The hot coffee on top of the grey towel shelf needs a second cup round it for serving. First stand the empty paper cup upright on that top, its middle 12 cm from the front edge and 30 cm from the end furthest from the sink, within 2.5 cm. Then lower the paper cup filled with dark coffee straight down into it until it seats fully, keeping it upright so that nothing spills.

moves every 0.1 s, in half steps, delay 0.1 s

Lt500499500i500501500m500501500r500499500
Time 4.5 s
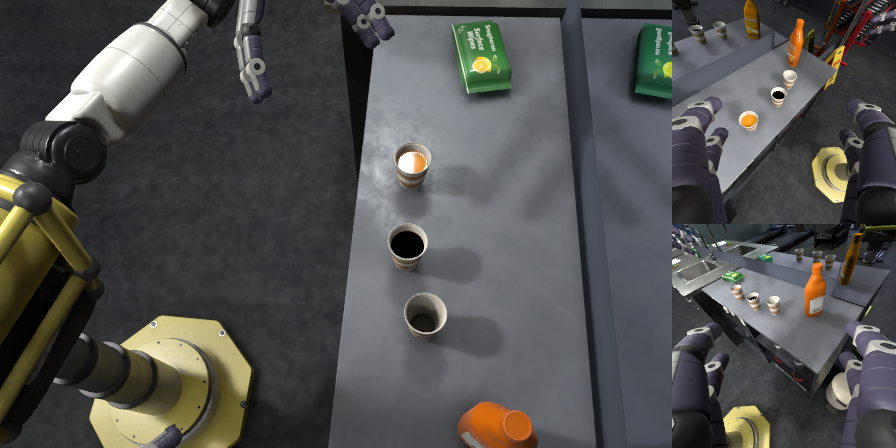C564 R444678234567549556558512419202t529383735i529616735m471616735r471384735e357738134 L477663406538562431417489445202t529617735i529383734m471383734r471617734e403712508

L502504494t500488500i500512500m500512500r500488500
L507508485i500512500m500512500r500488500
L516518467502496501500t500490500i500511500m500511500r500489500
L525528447504494501500t500494500i500511500m500511500r500489500
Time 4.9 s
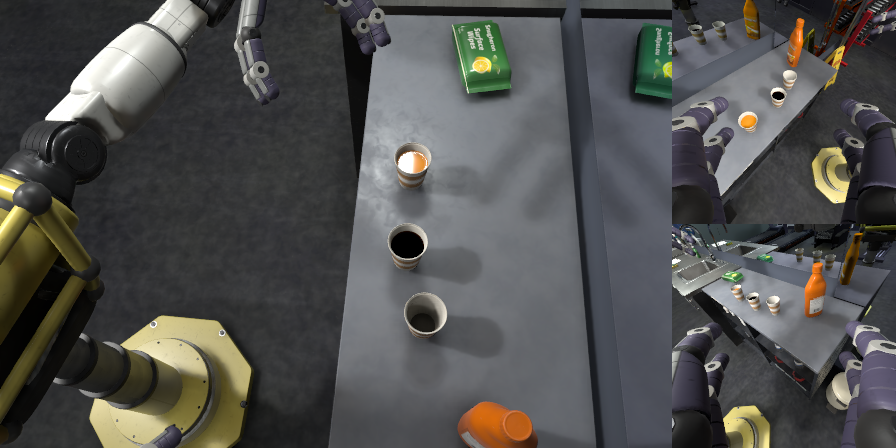C564 R444678234567549556558512419202t529383735i529616735m471616735r471384735e357738134 L478664404538562431417489445185t529605735i529395735m471395735r471605735e403712508

L533538426506492502500t500495500i500511500m500511500r500489500
L538542417506490502500t500494500i500511500m500511500r500489500
L542548412506488502500t500493500i500511500m500511500r500489500
L540548410504486501500t500492500i500511500m500511500r500489500
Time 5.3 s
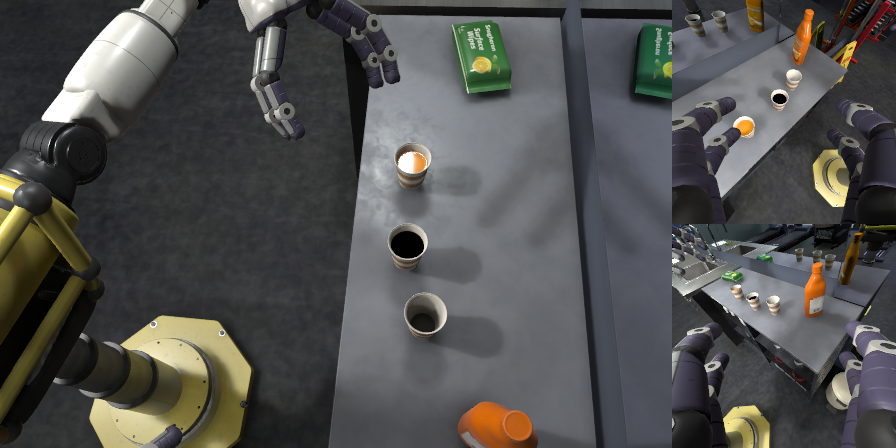C564 R444678234567549556558512419202t529383735i529616735m471616735r471384735e357738134 L486673389540567437421490439164t529597735i529408735m471408735r471592735e399699510

L540546412504486501500t500492500i500511500m500511500r500489500
L539544414504486501500t500492500i500511500m500511500r500489500e491378476
L538542416504486501500t500491500i500512500m500512500r500489500e503380463
L539544414504486501500t500491500i500512500m500512500r500488500
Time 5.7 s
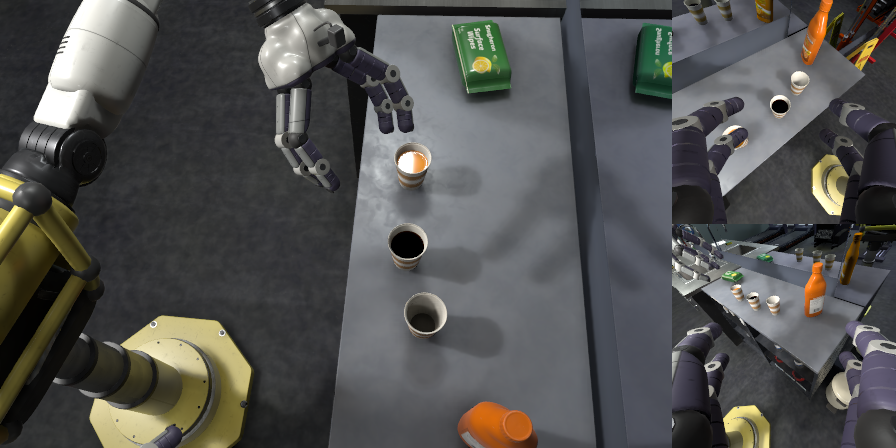C564 R444678234567549555558512419202t529383735i529616735m471616735r471384735e358738134 L494682371544572446428492431139t529587735i529422735m471422735r471578735e394669507

L540546412504486499500t500491500i500512500m500512500r500488500
L540546412506486500500t500490500i500512500m500512500r500488500
L542548410506484502500t500490500i500511500m500511500r500489500
L543546409506486502500t500490500i500505500m500505500r500495500
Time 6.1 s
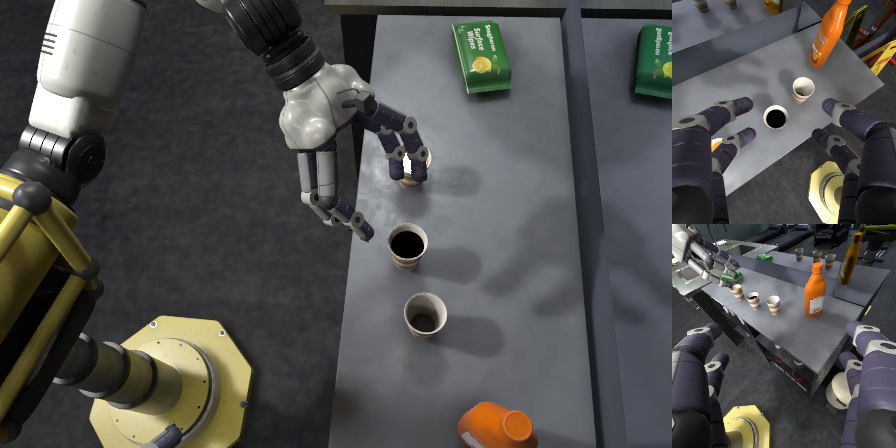C564 R444678234567549555558512419202t529383735i529616735m471616735r471384735e357738134 L502693353547576456436494423111t529574735i529437735m471437735r471563735e398641492

L541546408504486501500t500489500i500503500m500503500r500496500
L541546406506488502500t500489500i500502500m500502500
L543546409506488500500t500496499i500510499m500510499r500490499
L543546407504488499500t500497500i500501500m500501500r500499500e553448374
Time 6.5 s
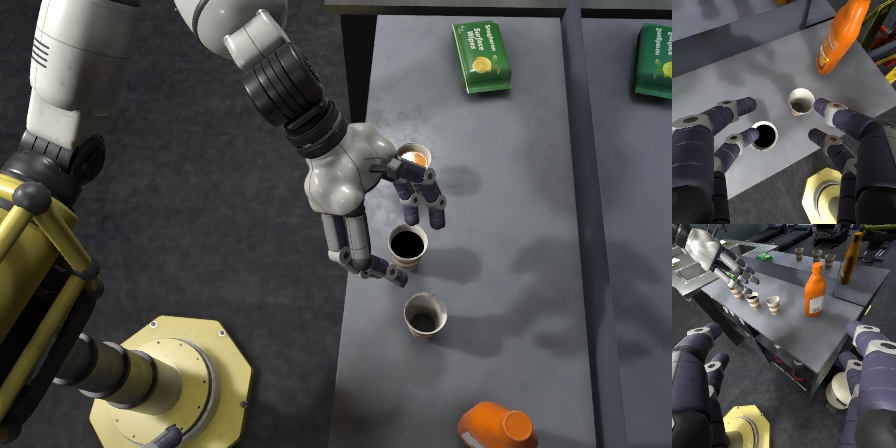C564 R444678234567549555558512419202t529383735i529616735m471616735r471384735e357737134 L511702335548580465445497417093t529560735i529442735m471442735r471558735e407619467

L542546410504490499500t500498500e568482393
L539542420504492501500e578516422
L533534435502494501500e570530448
L520522454e551528472
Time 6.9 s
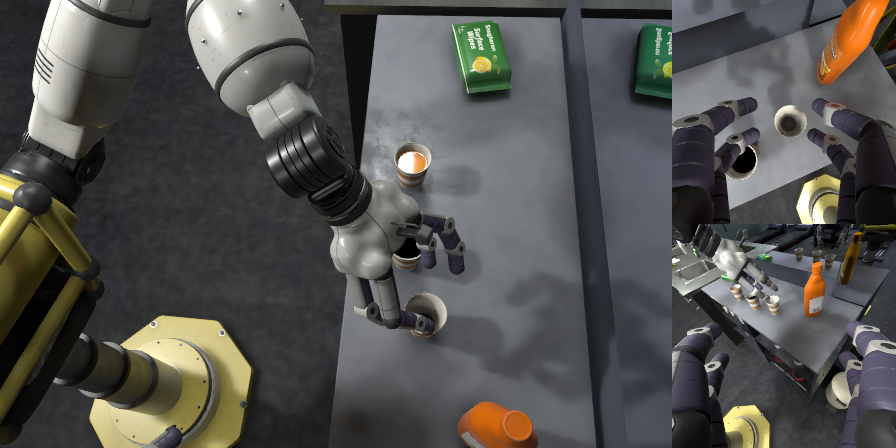C564 R444678234567549555558512419202t529383735i529616735m471616735r471384735e357737134 L519712318549583473451500413090t529558735i529443735m471443735r471557735e421613443

L510510474e526518491
L505502491497500497500e510510503
hold
hold
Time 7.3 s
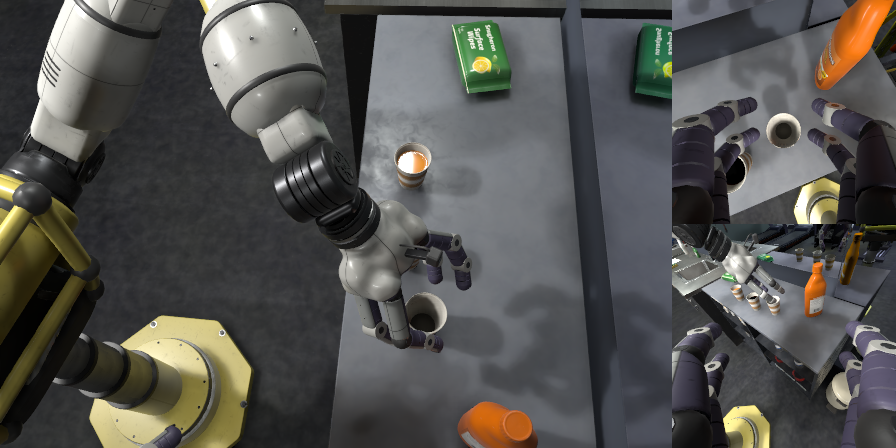C564 R444678234567549556558512419202t529383735i529616735m471616735r471384735e357738134 L521714313550583473453500412090t529558735i529443735m471443735r471557735e428617438

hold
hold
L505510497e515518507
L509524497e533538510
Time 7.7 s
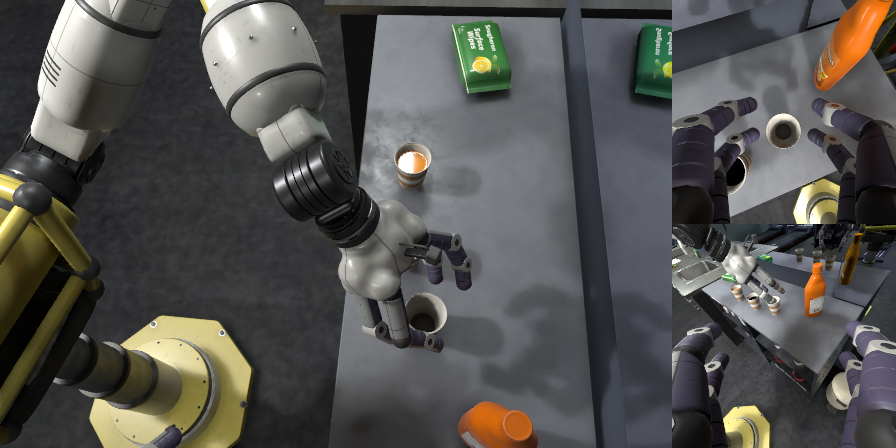C564 R444678234567549556558512419202t529383735i529616735m471616735r471384735e357738134 L521714313550582473452500412090t529558735i529443735m471443735r471557735e428617439

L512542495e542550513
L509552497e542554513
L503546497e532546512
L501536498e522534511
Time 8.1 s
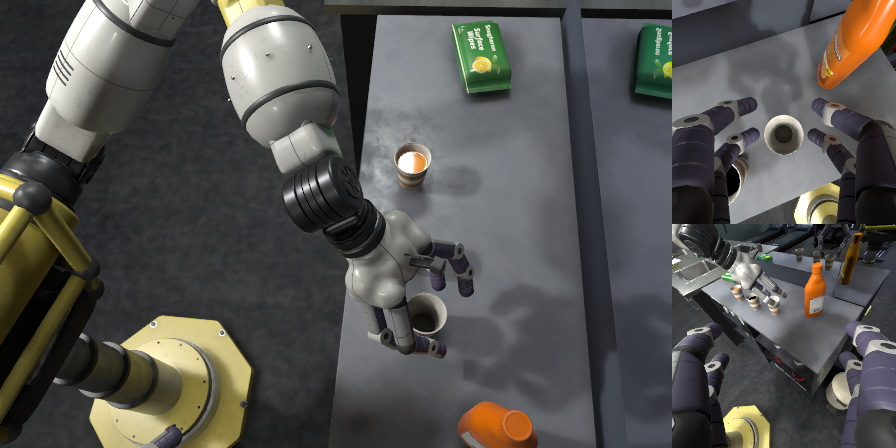C564 R444678234567549556558512419202t529383735i529616735m471616735r471384735e357738134 L523722312550582473452500412090t529558735i529443735m471443735r471557735e435626441

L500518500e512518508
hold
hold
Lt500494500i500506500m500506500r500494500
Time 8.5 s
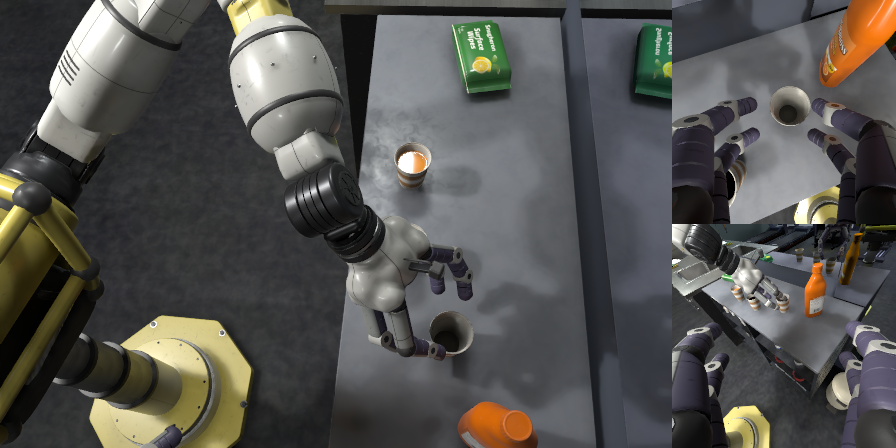C564 R444678234567549556558512419202t529383735i529616735m471616735r471384735e357738134 L523726312550582473452500412090t529558735i529443735m471443735r471557735e438630442

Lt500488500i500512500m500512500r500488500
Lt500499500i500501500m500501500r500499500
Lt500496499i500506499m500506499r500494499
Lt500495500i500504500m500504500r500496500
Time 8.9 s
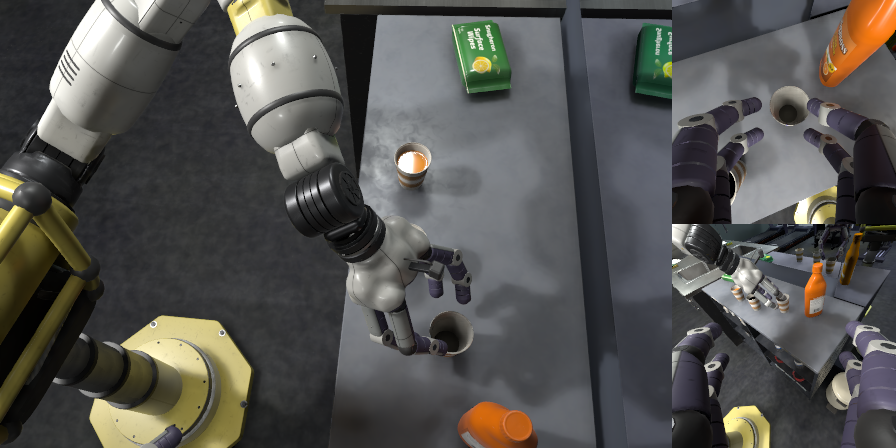C564 R444678234567549556558512419202t529383735i529616735m471616735r471384735e357738134 L523726312550582473452500412077t529552735i529449735m471449735r471551735e438631442

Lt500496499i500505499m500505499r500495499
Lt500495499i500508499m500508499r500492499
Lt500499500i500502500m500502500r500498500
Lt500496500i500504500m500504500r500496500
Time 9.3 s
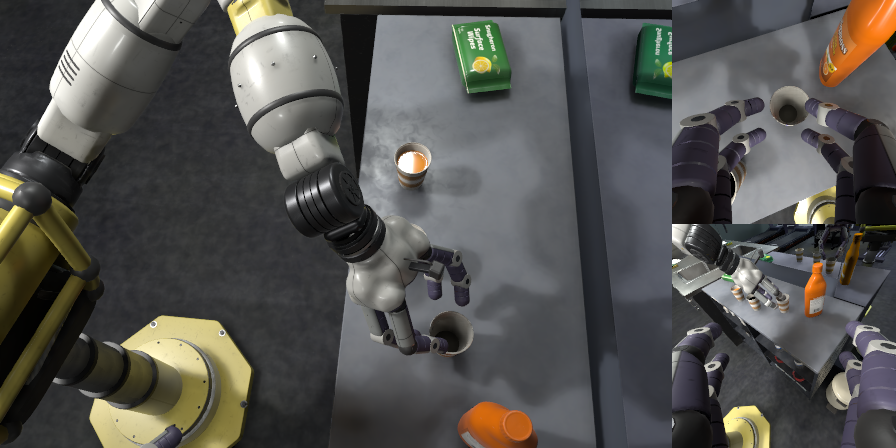C564 R444678234567549556558512419202t529383735i529616735m471616735r471384735e357738134 L523726312550582473452500412064t529546734i529456734m471456734r471543734e438631442

Lt500500501i500498501m500498501r500503501
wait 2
L501500496t500512500i500488500m500488500r500512500
L502500492t500513500i500487500m500487500r500512500
L501500490t500510500r500510500e508508494
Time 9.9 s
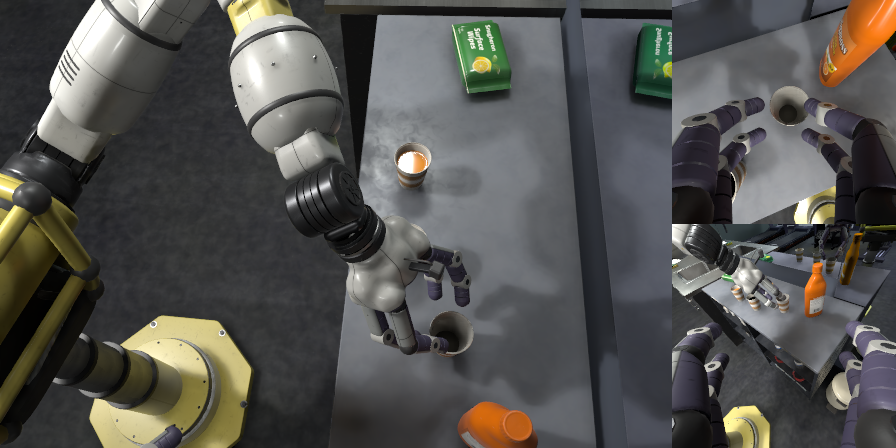C564 R444678234567549556558512419202t529383735i529616735m471616735r471384735e357738134 L523726312550582473452500412069t529548735i529453735m471453735r471548735e438630442

L501500490e511516497
L503500490e515520498
L506500487e516518496
L513500485e514512490
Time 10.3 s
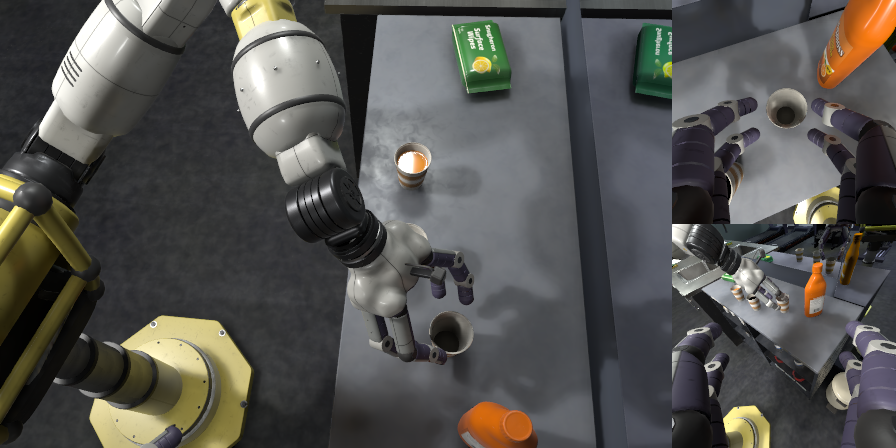C564 R444678234567549556558512419202t529383735i529616735m471616735r471384735e357738134 L523726310550582473452500412089t529557735i529443735m471443735r471557735e440633441

L519500485e511506485
L524500484e512504483
L524500484
L526500485
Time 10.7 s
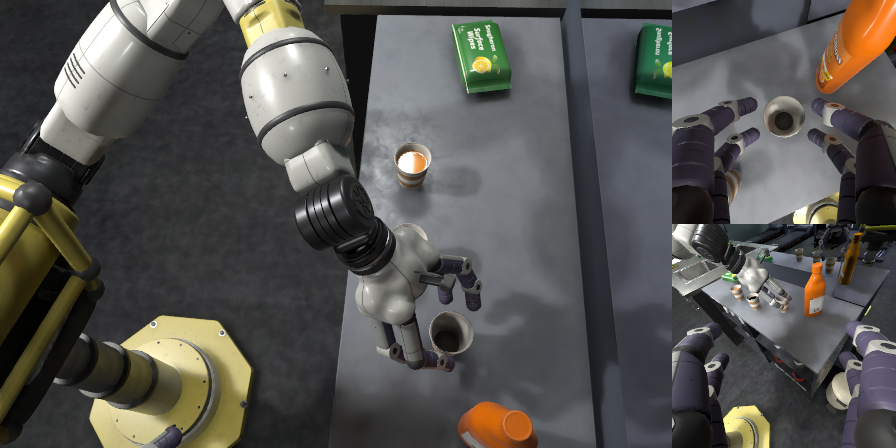C564 R444678234567549556558512419202t529383735i529616735m471616735r471384735e357738134 L527726307550582473452500412089t529558735i529443735m471443735r471557735e443635438

L526500485
L524500489
L519500491
L510500495
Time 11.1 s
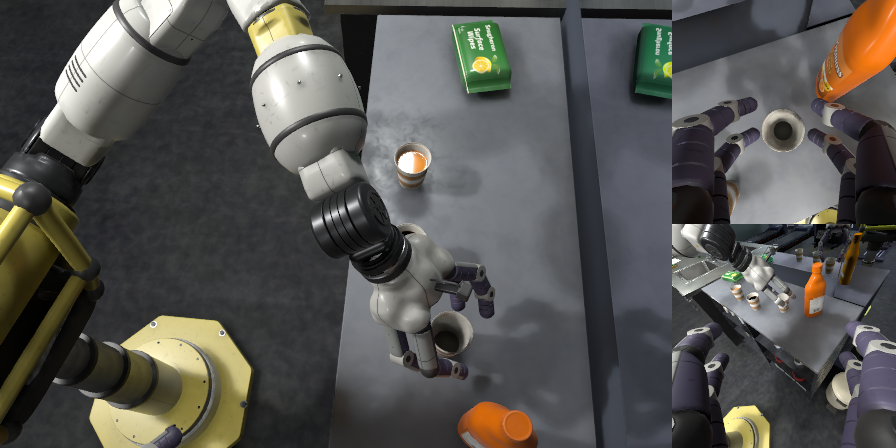C564 R444678234567549556558512419202t529383735i529616735m471616735r471384735e357738134 L532726304550583473452500412089t529558735i529443735m471443735r471557735e445635434

L503498497
hold
Lt500494500i500506500m500506500r500494500
Lt500488500i500512500m500512500r500488500
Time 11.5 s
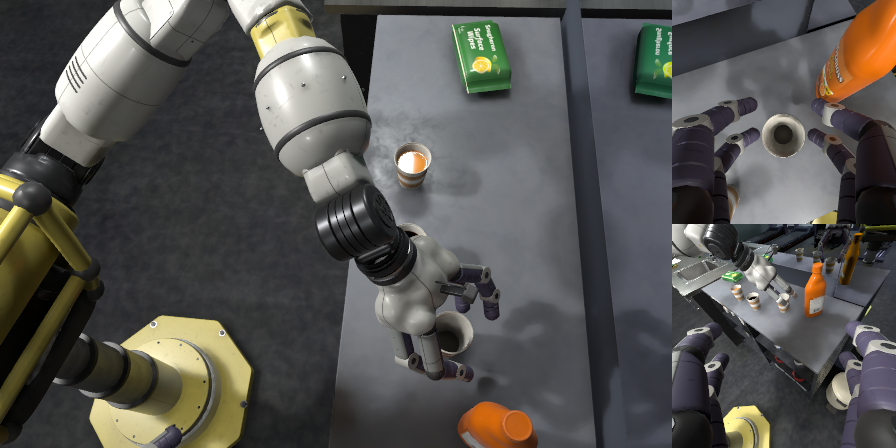C564 R444678234567549556558512419202t529383735i529616735m471616735r471384735e357738134 L534726303550582473452500412089t529558735i529443735m471443735r471557735e446635433

Lt500499500i500502500m500502500r500498500
Lt500496499i500506499m500506499r500494499
L500500500t500495500i500504500m500504500r500496500
Lt500496499i500505499m500505499r500495499
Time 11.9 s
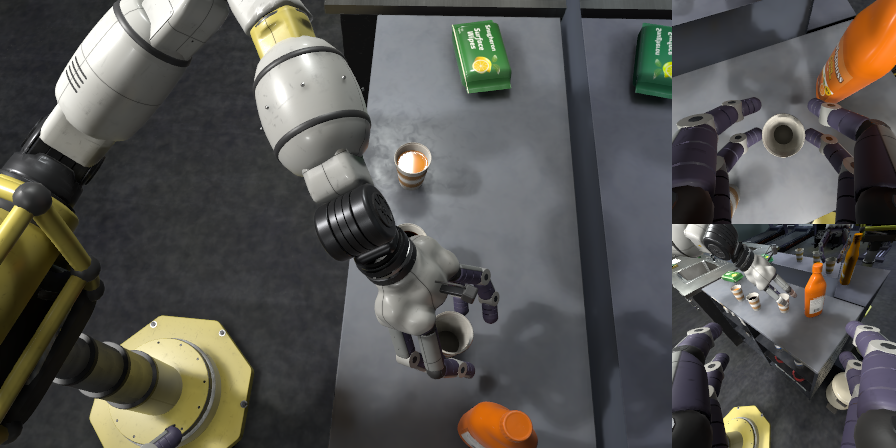C564 R444678234567549556558512419202t529383735i529616735m471616735r471384735e357738134 L534726303550582473452500412076t529552735i529450735m471450735r471550735e446635433

Lt500496499i500506499m500507499r500493499
Lt500495499i500509498m500510498r500490498
hold
Li500504499
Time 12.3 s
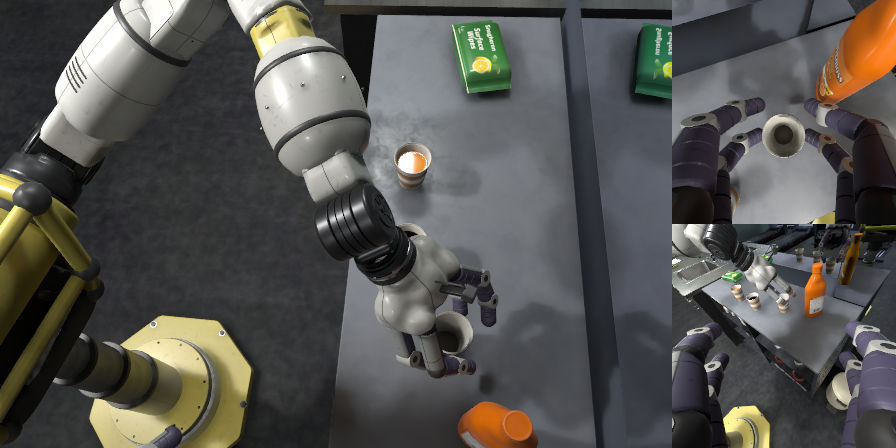C564 R444678234567549556558512419202t529383735i529616735m471616735r471384735e357738134 L534726303550582473452500412061t529544733i529458733m471453734r471547734e446635433

Lt500503501i500494502m500501500r500499500
hold
Lm500502501r500499501
hold
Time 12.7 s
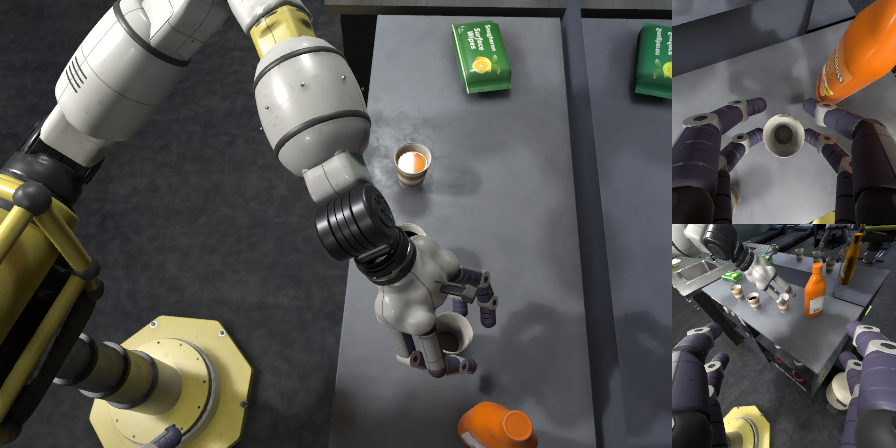C564 R444678234567549556558512419202t529383735i529616735m471616735r471384735e357738134 L534726303550582473452500412062t529544734i529457734m471453734r471546734e446635433

Lr500497500
Lm500503500
L500492500m500503499
L498480499500502500500r500496499
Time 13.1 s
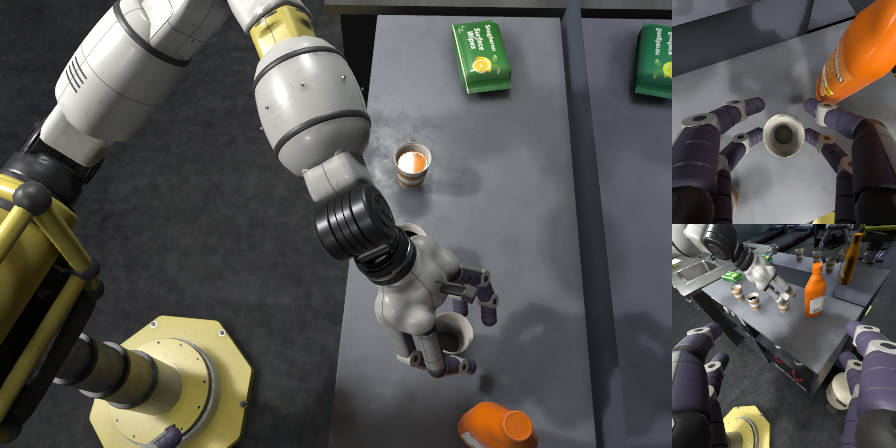C564 R444678234567549556558512419202t529383735i529616735m471616735r471384735e357738134 L534726303550582473452500412064t529545734i529455735m471453735r471547735e446635433

L491466495m500504499
L480464490500504500500
L464474481500504500500e492490498
L448486471500506500500r500496499e494490494
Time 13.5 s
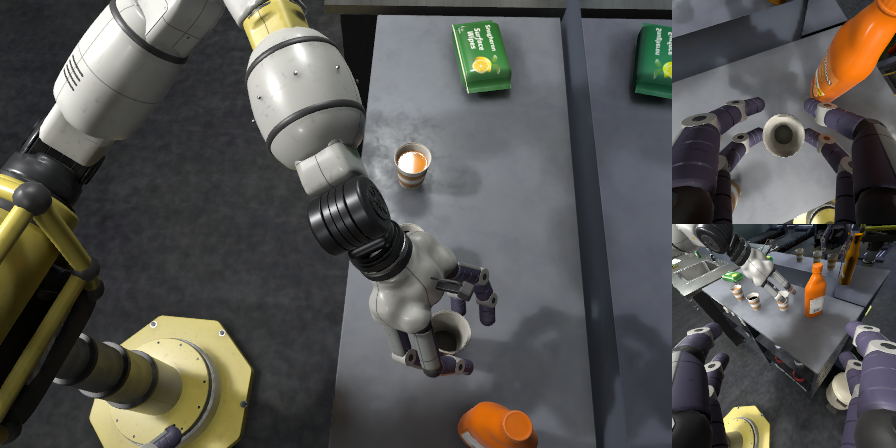C564 R444678234567549556558512419202t529383735i529616735m471616735r471384735e357738134 L531719302550582471450500413064t529545734i529455735m471454735r471546735e444633433

L432496462500506500500m500505499e493484489
L424496456500508500500e501494490
L428500461r500496499e512512493
L446506471501506502500e512514493
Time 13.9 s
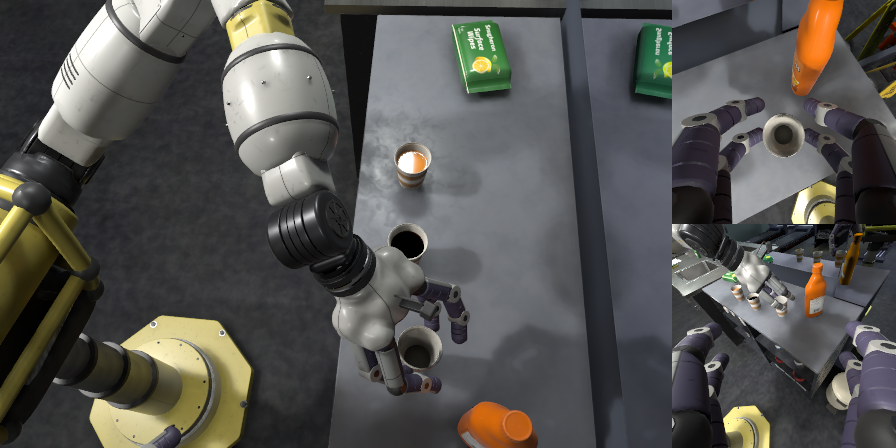C564 R443678234567549556558512419202t529383735i529616735m471616735r471384735e357738134 L517718294549582469446500416064t529545734i529455735m471454735r471546735e443630432

L466516481m500505498e508510494
L480524490m500506498r500495499
L491532495r500495500
L498532499
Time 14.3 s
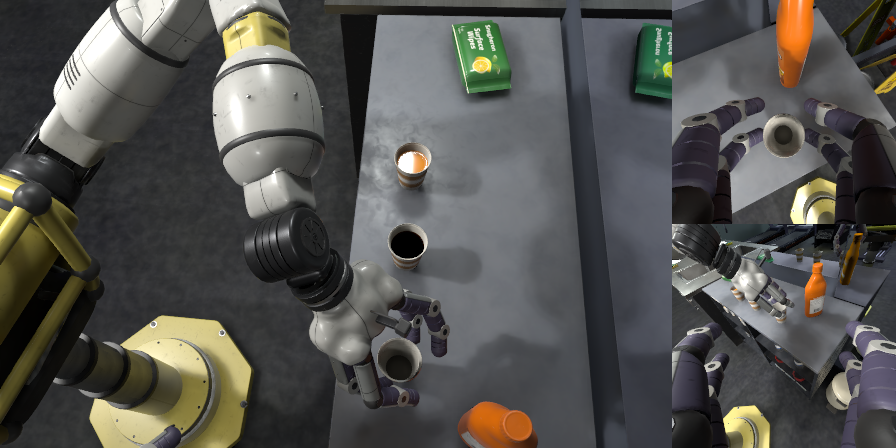C564 R444678234567549556558512419202t529383735i529616735m471616735r471384735e357738134 L510721291548582469445501416064t529545734i529455735m471455734r471546734e444632430

L500526500
L500516500r500494499
L500510500m500505500
hold
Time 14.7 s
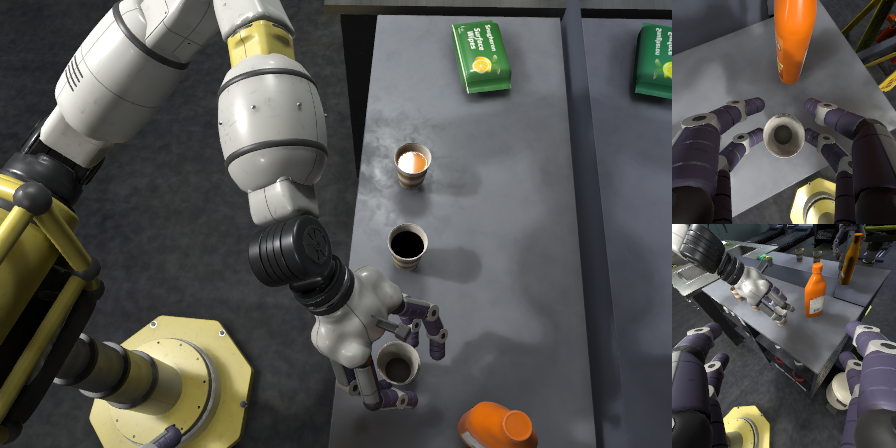C564 R444678234567549556558512419202t529383735i529616735m471616735r471384735e357738134 L510726290548582469445500417064t529545734i529455735m471455734r471546735e445633430

hold
Lr500495499
Lt500506500i500494500m500499499r500501499
L500500500t500513500i500487500m500490499r500510499
Lm500488499r500512499
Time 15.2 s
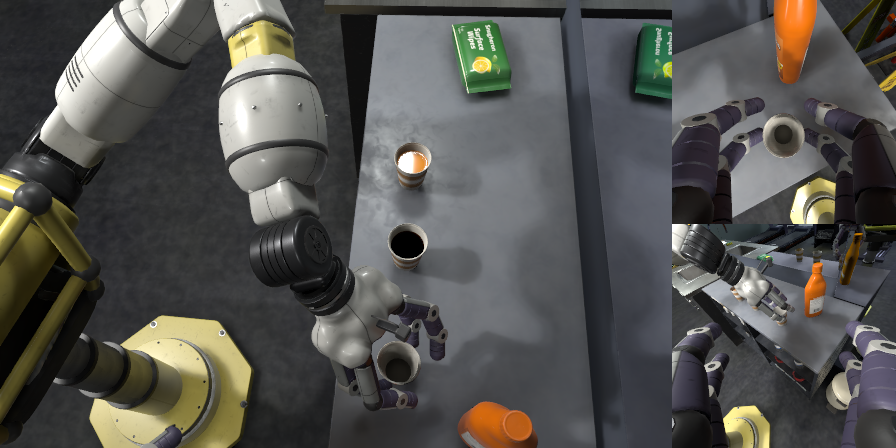C564 R444678234567549556558512419202t529383735i529616735m471616735r471384735e357738134 L510726290547582469445500417067t529546734i529454735m471454735r471545735e446633430

Lm500490500r500511500
Lr500505500
Lr500502501
L500498500
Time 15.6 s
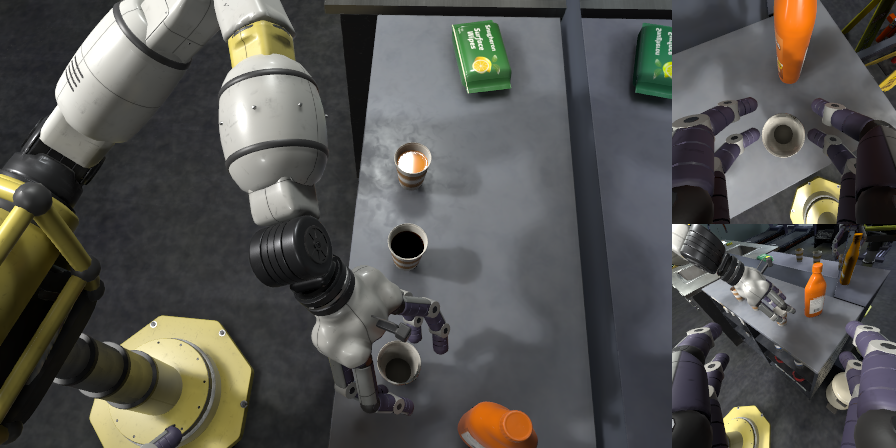C564 R444678234567549556558512419202t529383735i529616735m471616735r471384735e357738134 L510726290547582469445500417089t529558734i529443734m471443734r471557734e446633430

L500488500
L499474502500498500500
L501456511e490492512
L503448524500496500500e487492523
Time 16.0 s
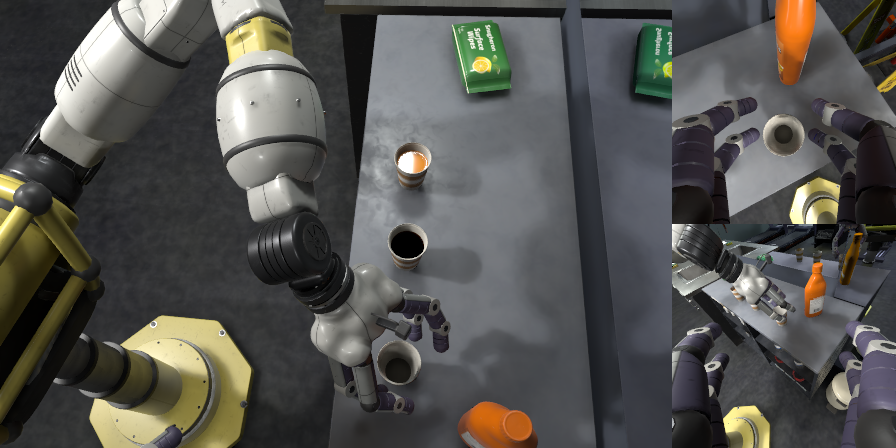C564 R444678234567549556558512419202t529383735i529616735m471616735r471384735e357738134 L510723291548582469445500416089t529558734i529443734m471443734r471558735e445633430

L506456548500494500500e481496540
L506472569500492500500e477502556
L508488590499492502500e476514572
L511496606501490502500e472522584
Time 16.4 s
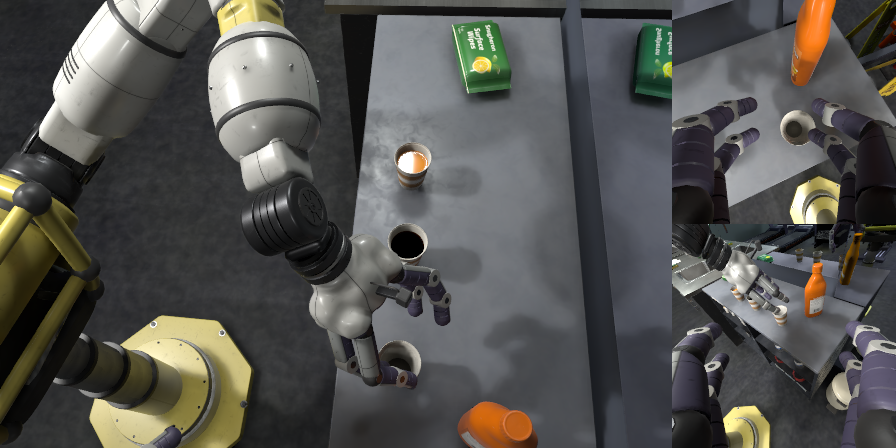C564 R444678234567549556558512419202t529383735i529616735m471616735r471384735e357738134 L511715302549582471449500414089t529558734i529443734m471442734r471558735e441632438

L513500615501490502500e469528589
L511500614502490501500e467532586
L513500615502490501500e465534586
L513500615504490501500e465538579
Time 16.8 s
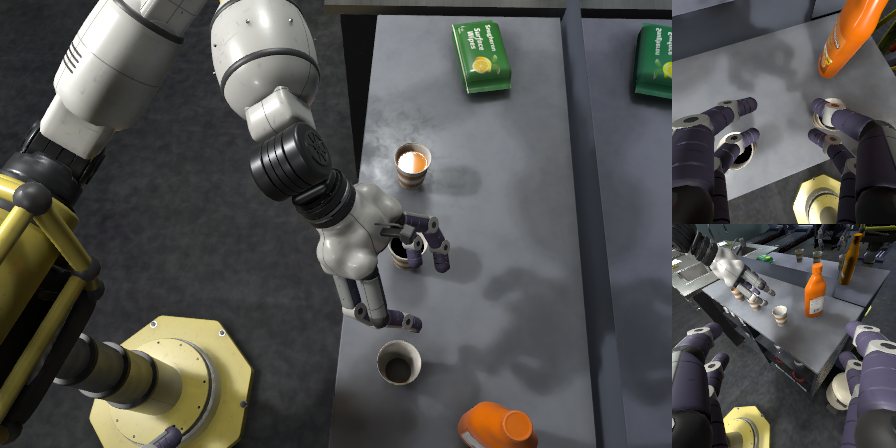C564 R444678234567549556558512419202t529383735i529616735m471616735r471384735e357738134 L513714325551582473454499411089t529558734i529443734m471442734r471558735e435638457

L510500604503492503500e468538570
L510502591503492503500e471536560
L509500567
L504502541
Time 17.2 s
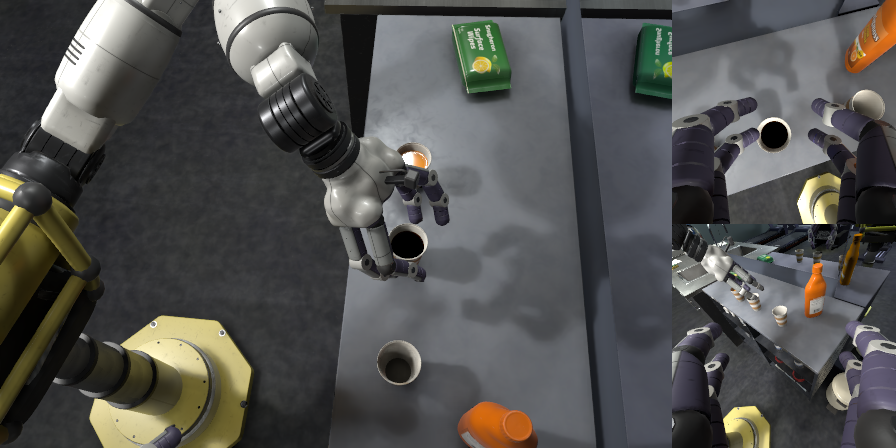C564 R444678234567549556558512419202t529383735i529616735m471616735r471384735e357738134 L515714345551583475458499409089t529558734i529443734m471442734r471558735e428647473

L501500517
L500500506
hold
hold
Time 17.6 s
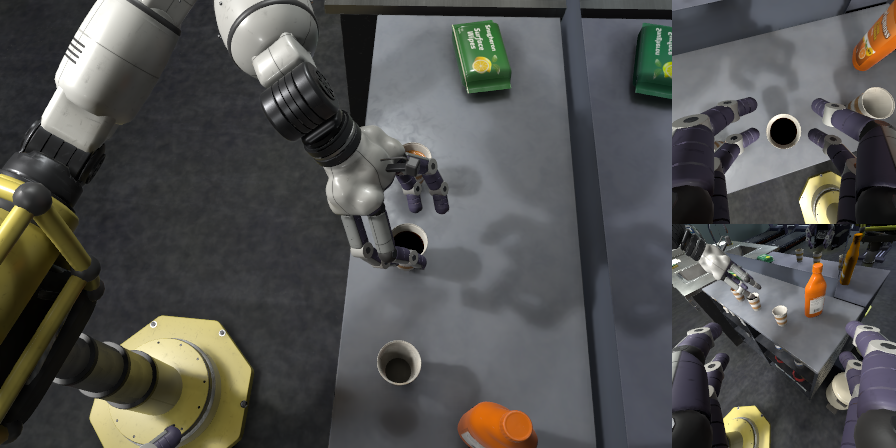C564 R444678234567549556558512419202t529383735i529616735m471616735r471384735e357738134 L516714349551583477459499409090t529558734i529443734m471442734r471558735e426649477

L503512497
L506524495
L507540496
L507548498
